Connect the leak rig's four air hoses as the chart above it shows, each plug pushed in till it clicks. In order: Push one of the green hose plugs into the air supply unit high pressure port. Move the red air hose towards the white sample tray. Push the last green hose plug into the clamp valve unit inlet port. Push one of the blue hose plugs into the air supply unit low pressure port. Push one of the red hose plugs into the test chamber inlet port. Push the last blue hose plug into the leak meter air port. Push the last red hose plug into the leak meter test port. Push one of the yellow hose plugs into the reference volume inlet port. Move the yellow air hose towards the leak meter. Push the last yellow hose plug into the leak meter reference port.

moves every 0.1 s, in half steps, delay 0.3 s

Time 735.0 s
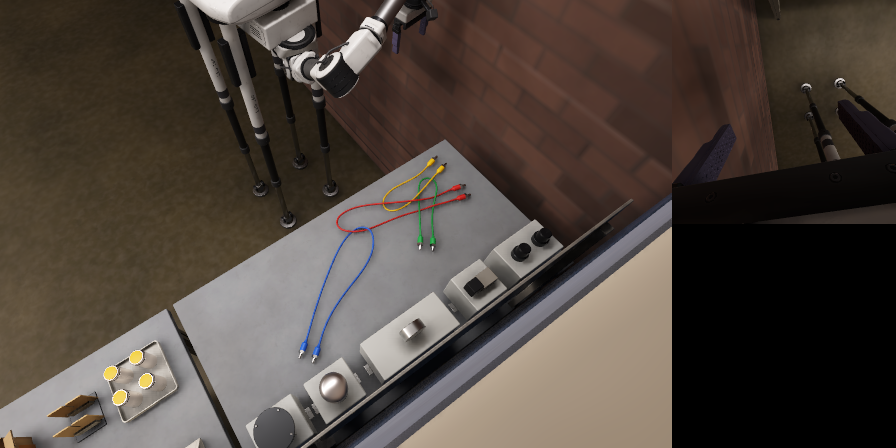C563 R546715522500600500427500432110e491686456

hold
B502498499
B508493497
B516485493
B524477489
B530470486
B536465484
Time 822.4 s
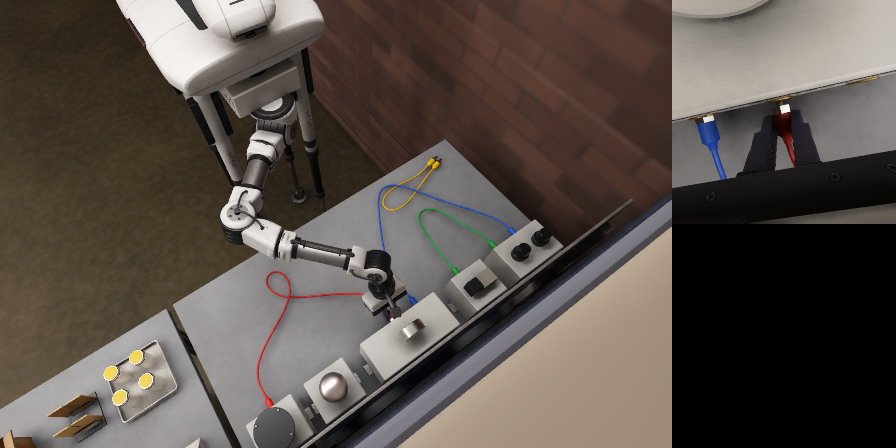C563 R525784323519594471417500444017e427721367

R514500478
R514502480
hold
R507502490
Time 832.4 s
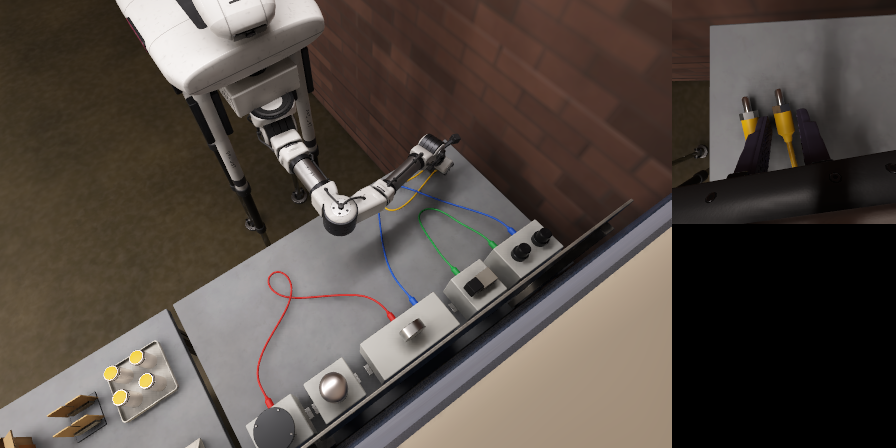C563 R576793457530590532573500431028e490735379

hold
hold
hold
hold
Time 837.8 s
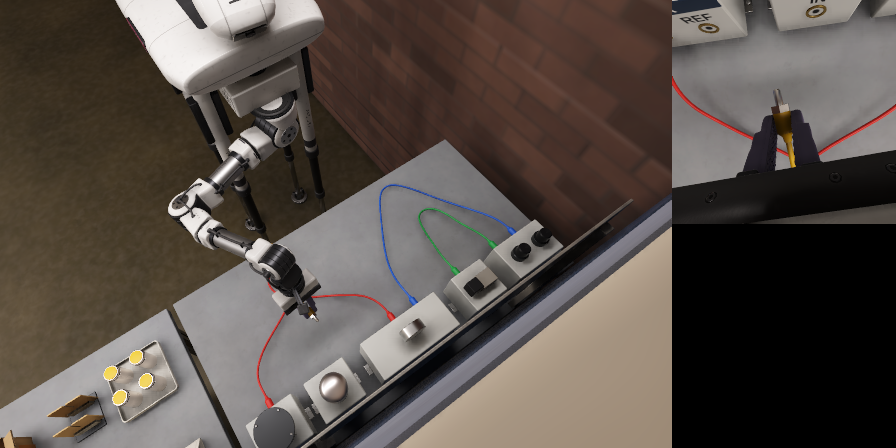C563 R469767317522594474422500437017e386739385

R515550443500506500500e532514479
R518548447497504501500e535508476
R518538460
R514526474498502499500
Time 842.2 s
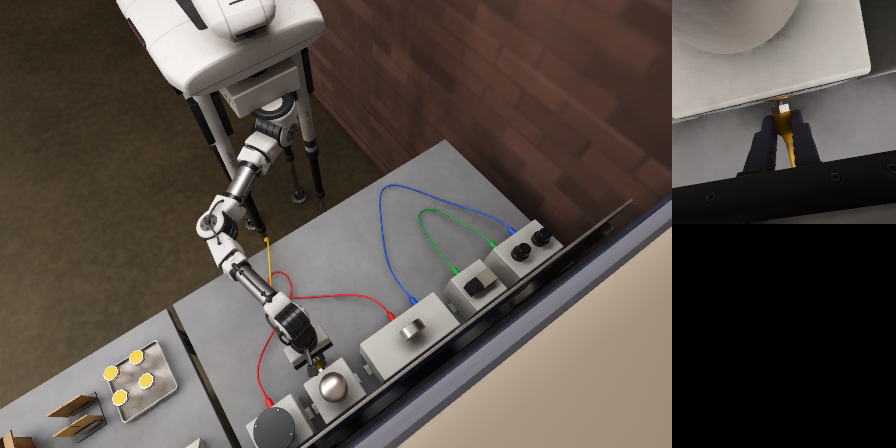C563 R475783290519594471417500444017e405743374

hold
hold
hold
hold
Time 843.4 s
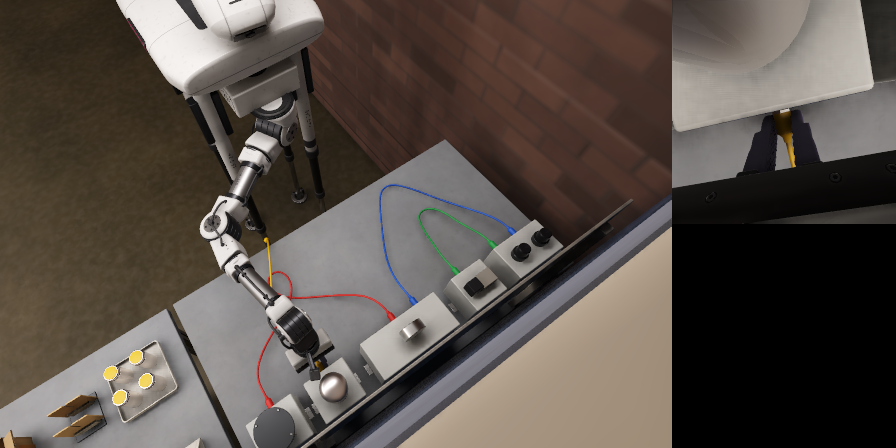C563 R476783288519594473417500444017e408743373

R501502498
R499502502e489498504
R499502502
hold
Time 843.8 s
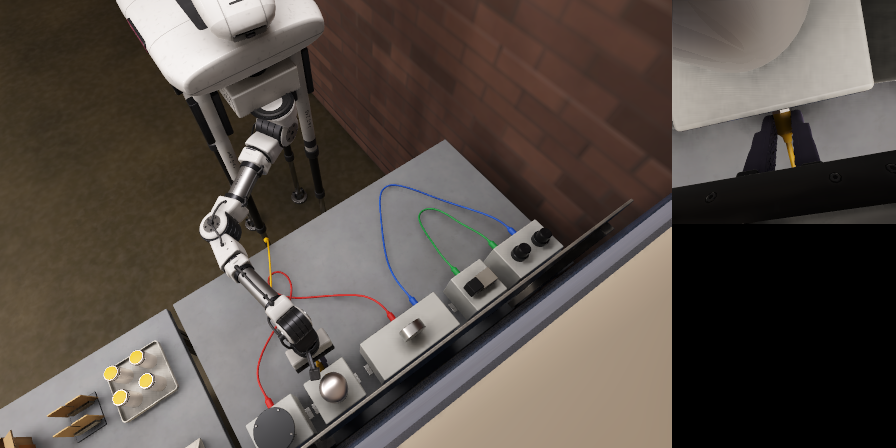C563 R476783288519594472417500444017e407743373

hold
R499502502500500500512
hold
hold
hold
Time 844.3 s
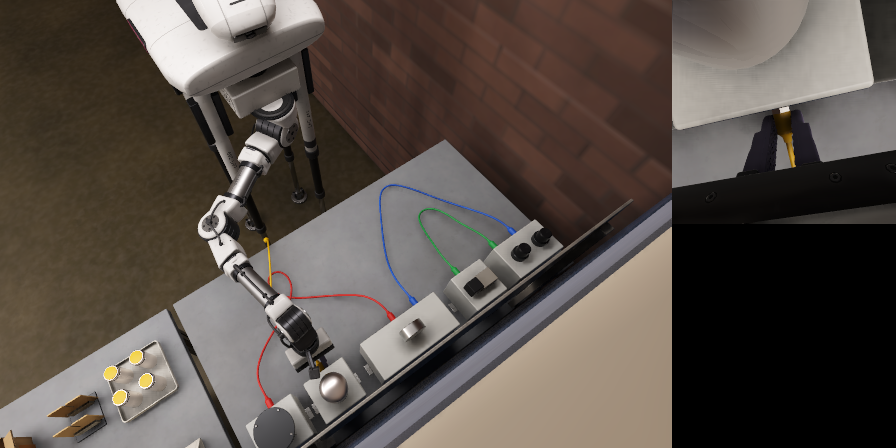C563 R476783288520594471417500444017e406742373

hold
hold
R499494502
R498482505
R491458516
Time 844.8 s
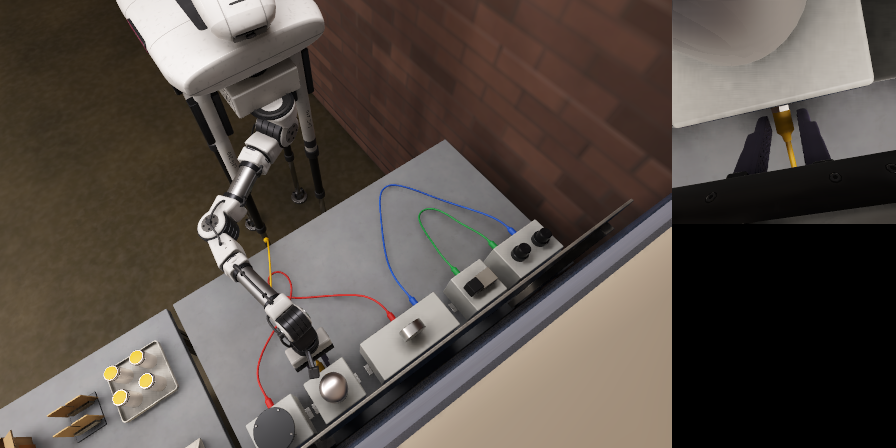C563 R476783288520594471417500444029e406743374

R483436527502502501500
R469426548504504502500e462462516
R460432572507508503500e449462525
R451450592510512507500e437476537
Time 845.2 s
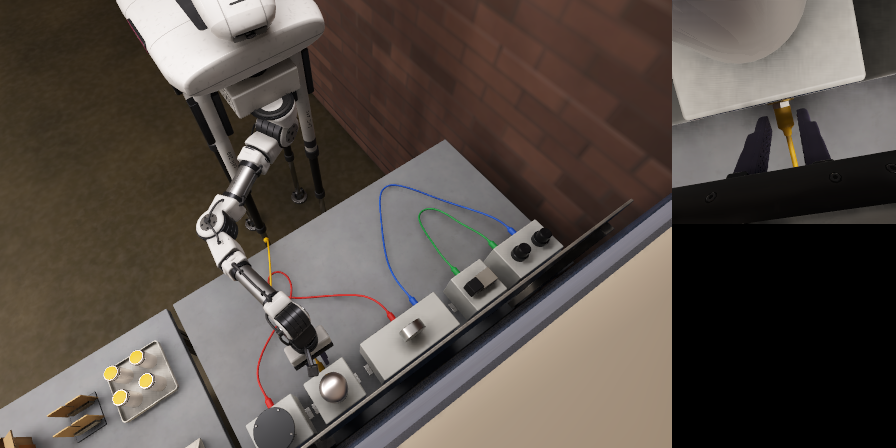C563 R475780290520594471417500444029e405741374

R450466605512516508500e438484540
R448480608513516506500e439488542
R447484610515516507500e439490547
R447486612515518505500e440492549
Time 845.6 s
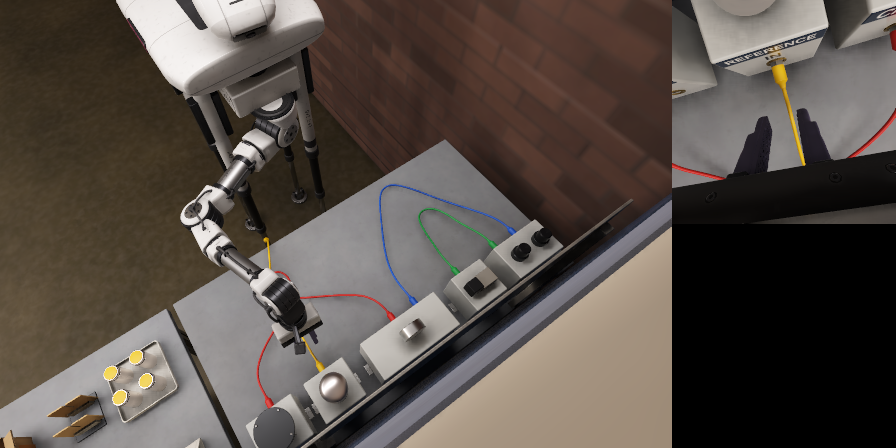C563 R468766303516595473414500449029e395735379

R447488612515518505500e442490550
R446494614515518505500e440468563
R447498612515516505500e439460571
R446502614515518505500e442450579
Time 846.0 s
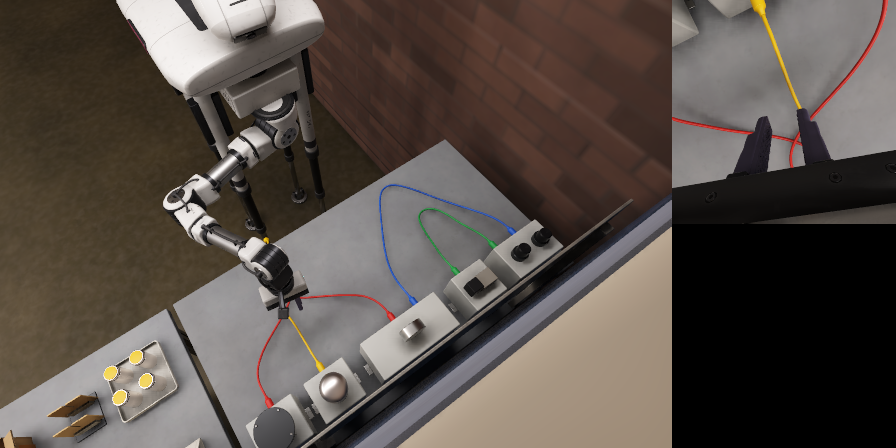C563 R457762325509598480409500459029e382733389

R448506615515518505500e448462580
R448516613516518503500e453486579
R450528609514516502500e454512582
R457544595513514501500e461522577
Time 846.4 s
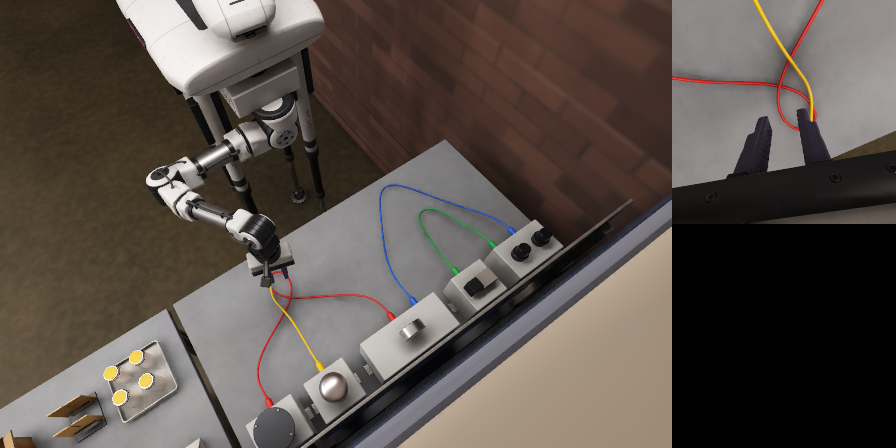C563 R444762351503599489404499473029e367724407

R466562575513510501500
R478564547508508502500
R490552522504504500500
R498532505
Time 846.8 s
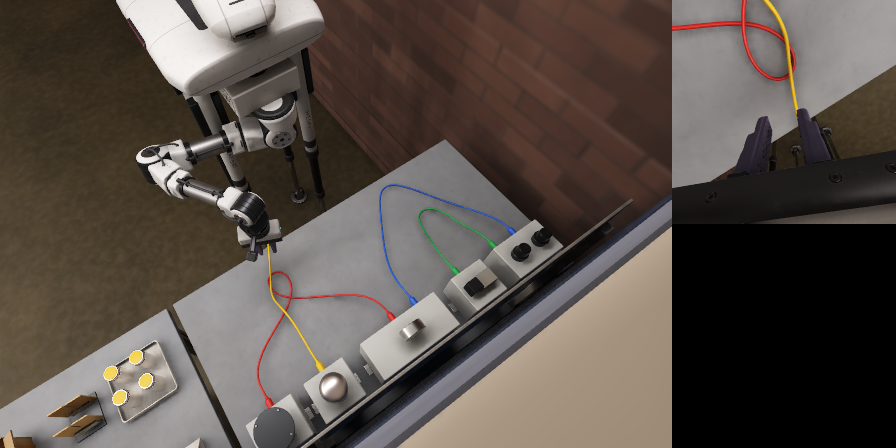C563 R435767369500600496402500482029e360726419

hold
hold
hold
R499510502
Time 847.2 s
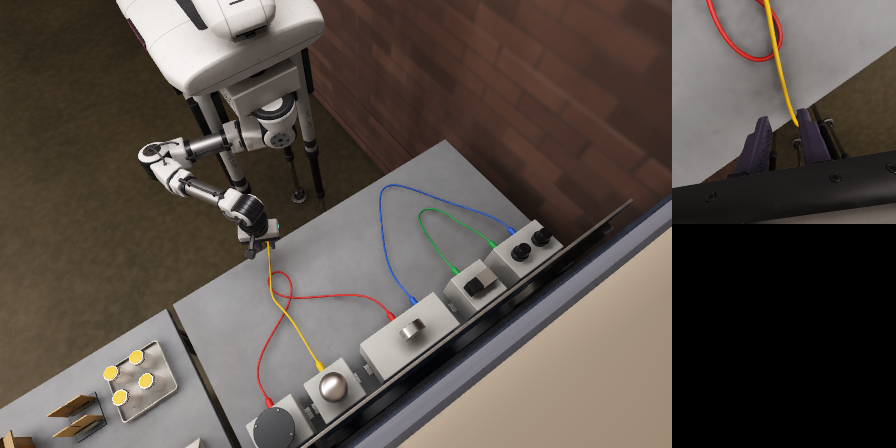C563 R433778375500600500401500485029e358732425

R497524503500498500500
R493542506500496500500
R491554505500496500500
R494556504e495526515
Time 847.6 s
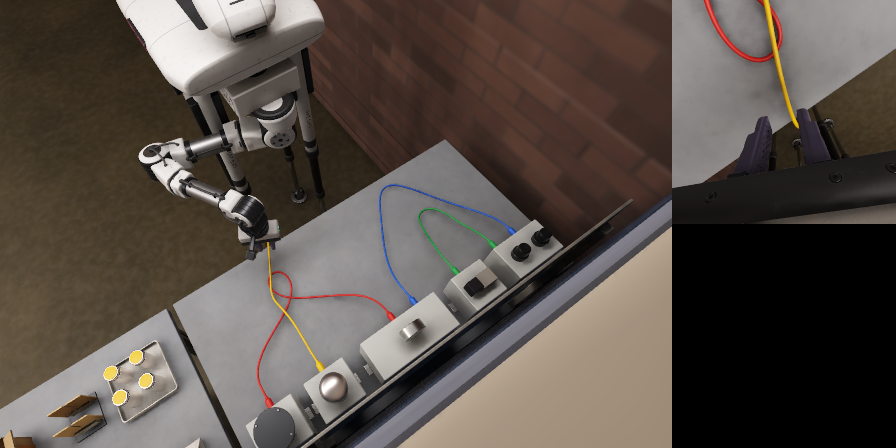C563 R432779376500600500401500485029e358732425

R497550503e501518507
R497540501
R500530500
R500516500
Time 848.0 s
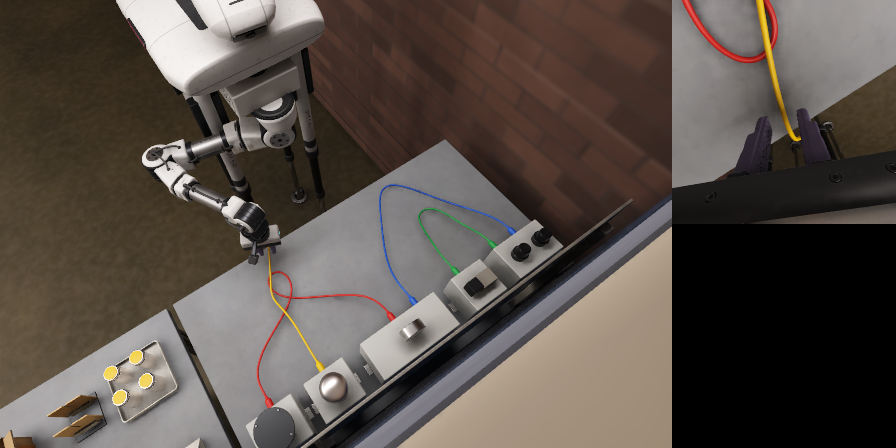C563 R431791377500600500401500483029e357738428

hold
hold
R500500500500498500471
hold
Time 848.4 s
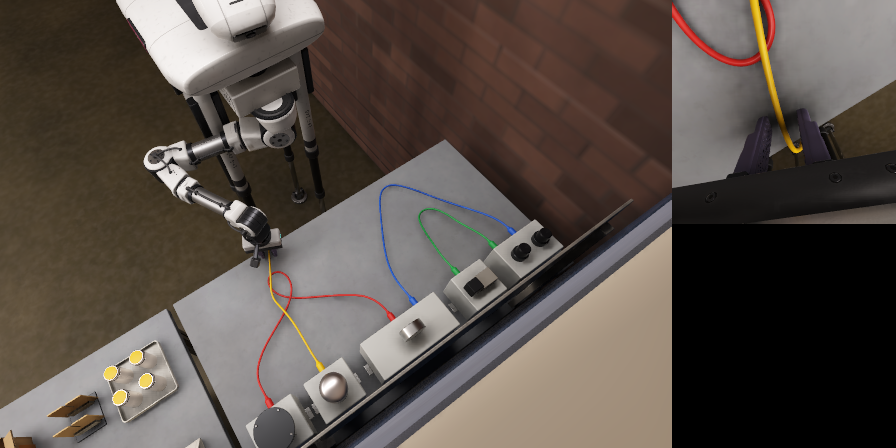C563 R431795377500600500401500483029e357741429

hold
hold
hold
hold
hold
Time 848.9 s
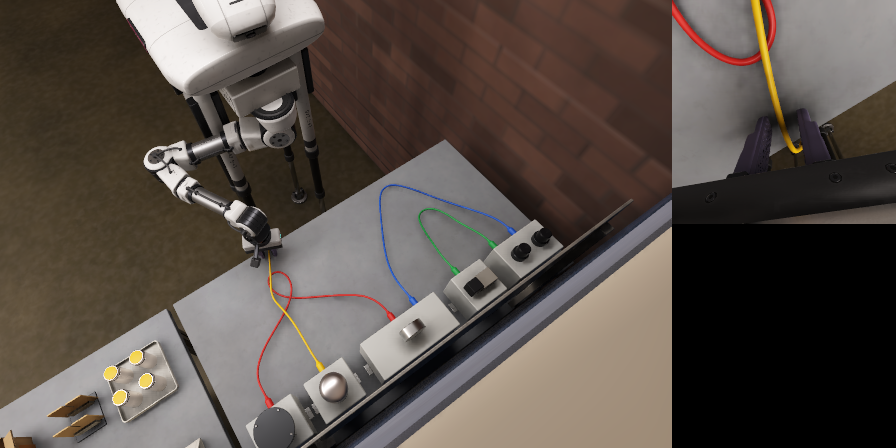C563 R431795377500600500402500482029e357741429

hold
hold
hold
hold
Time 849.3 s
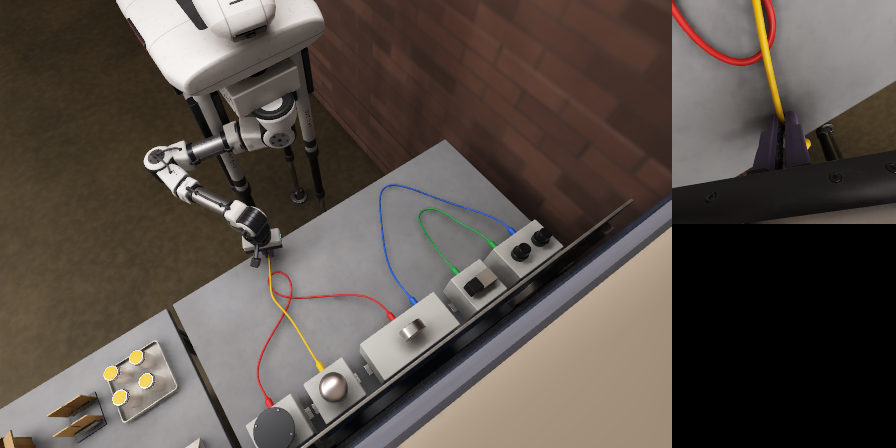C563 R431795377500600500402500482005e357741429

hold
hold
R503490499500504500500
R507476499500506500500
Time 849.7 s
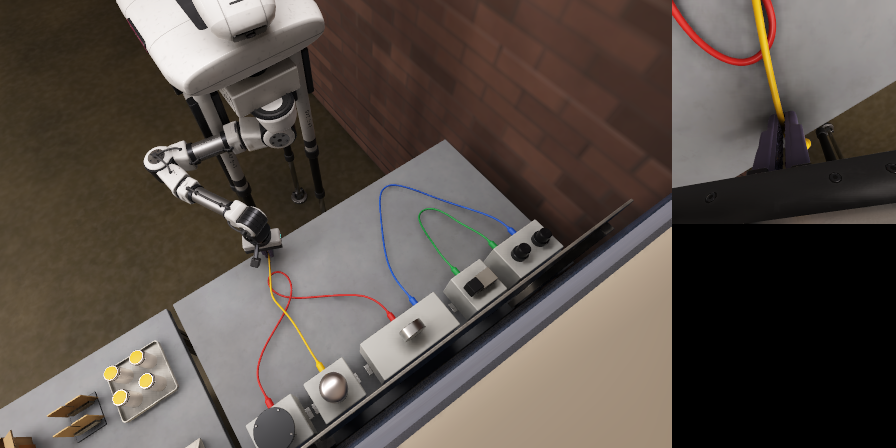C563 R431795377500600500402500482005e357741429

R515454500500512500500
R523438502500518500500
R532422502500524500500e514452460
R539416500502528501500
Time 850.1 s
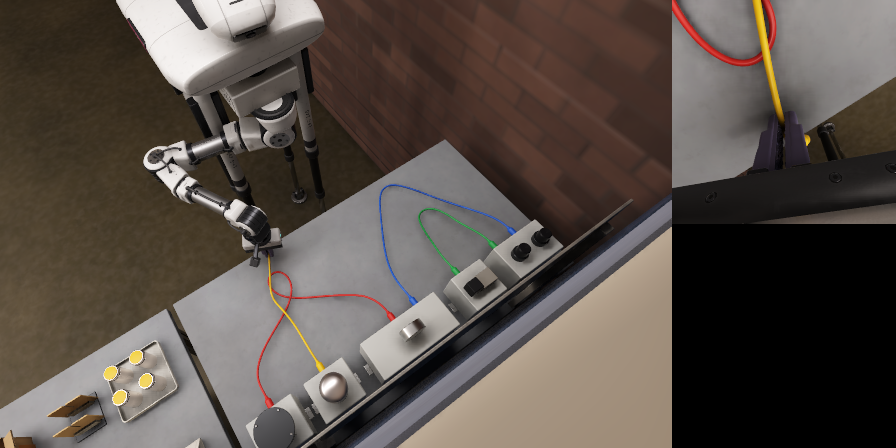C563 R432792377500600500401500485005e357739427

R551416499502534501500
R561424497500540500500
R571438495500548500500
R578454494501554498500e548438434
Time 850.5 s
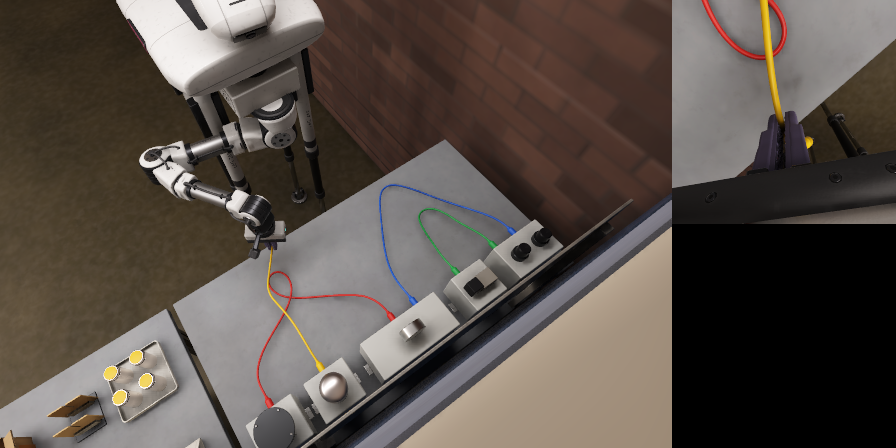C563 R439776377499600500400499503005e361729417

R585474493501556498500
R586492491500556500500
R582512489500556500500
R576526484500556500500
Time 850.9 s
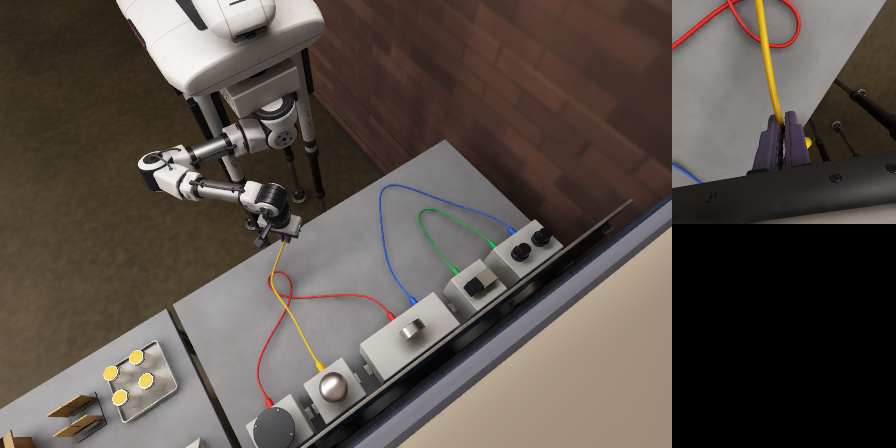C563 R451765376499600500405499532005e368719407

R558548478498554499500
R538566475498550499500e532502468
R511580472499540497500
R489586471501530498500
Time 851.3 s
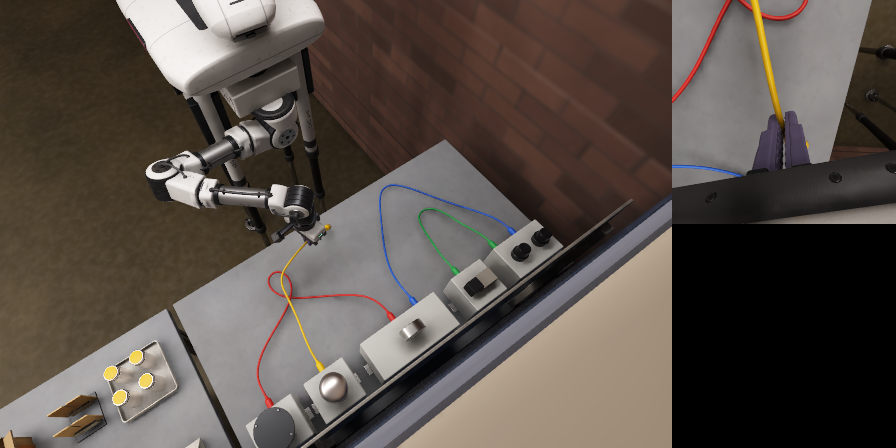C563 R468766374499600501425499566005e380712393

R473584472500520500500
R469572477500512500500
R473552483498506499500
R480534491498504499500e489508510
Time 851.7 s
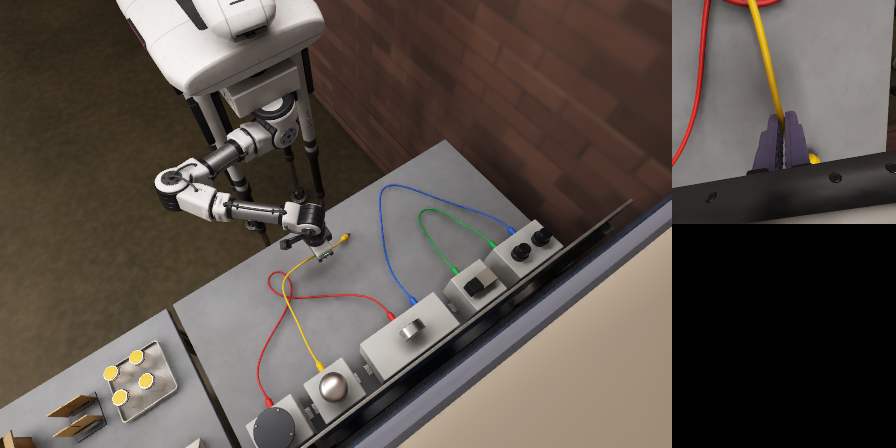C563 R471784368500600501449499586005e383718389

Re496500505
R498504499
hold
hold
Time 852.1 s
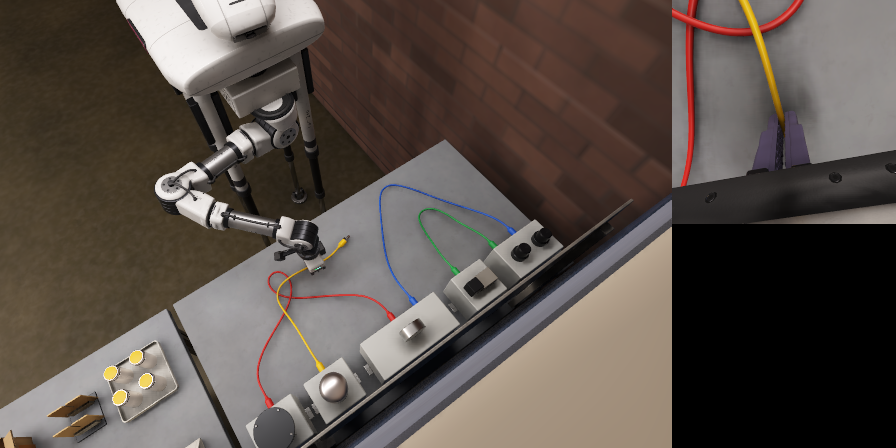C563 R466793365500600500453500588005e381721391

hold
hold
hold
hold
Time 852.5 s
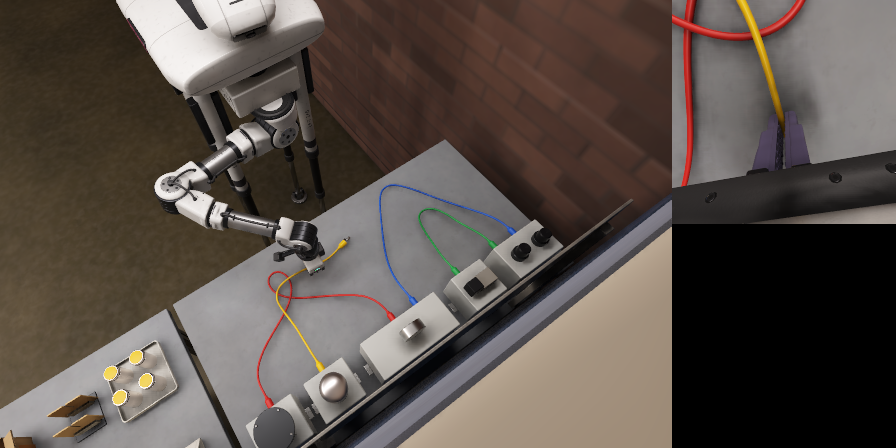C563 R466794364500600500453500588005e381721391

hold
hold
hold
hold
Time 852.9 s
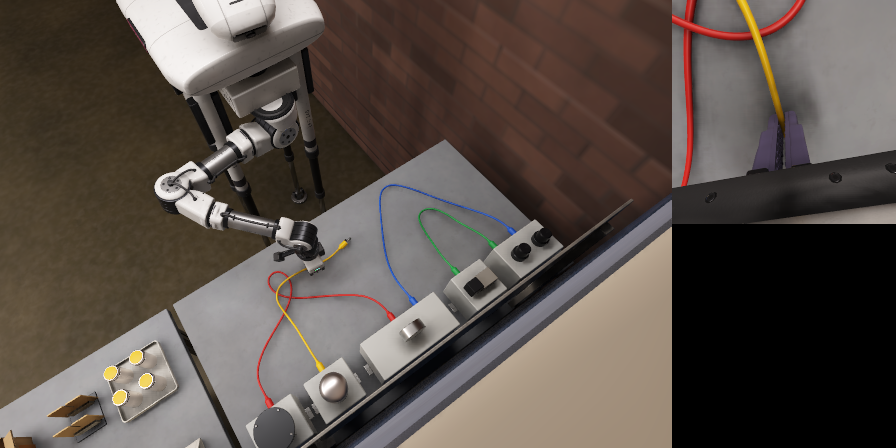C563 R467793365500600500453500588005e381721391

hold
hold
hold
R500500500500500500523
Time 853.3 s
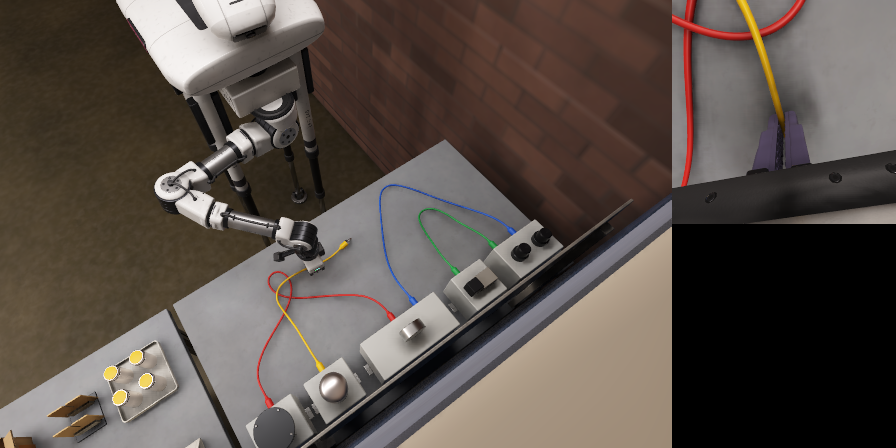C563 R467793365500600500453500588005e381721391

hold
hold
hold
hold
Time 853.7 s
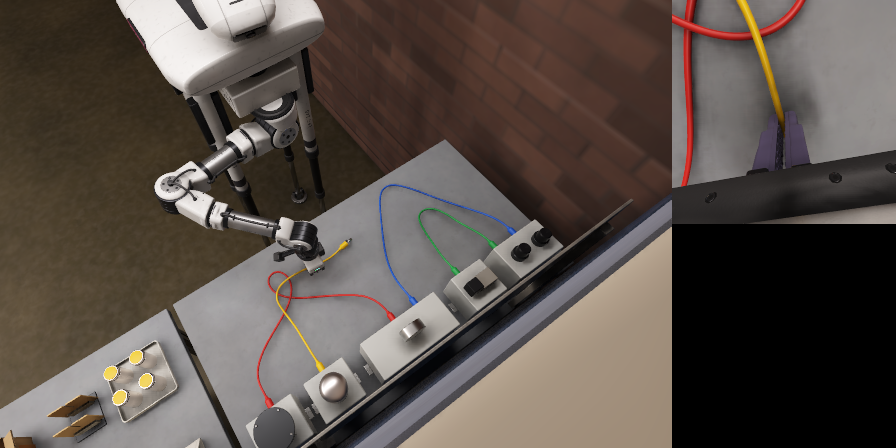C563 R467793365500600500453500588008e381721391

hold
R500494500
R500482500
R500462500
